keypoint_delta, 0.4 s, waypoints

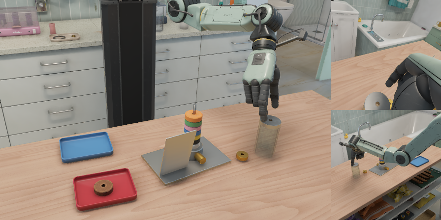R 304 441 822, 25 95 -17, -56 0 -83, 49, tips 19 10 149, 19 102 150, 8 53 90, -14 48 80. Camera 1438, 1 48 88, 100 -3 0

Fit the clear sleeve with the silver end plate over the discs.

R505540496503501503498501495t501500500i500500500m500500500r500500500
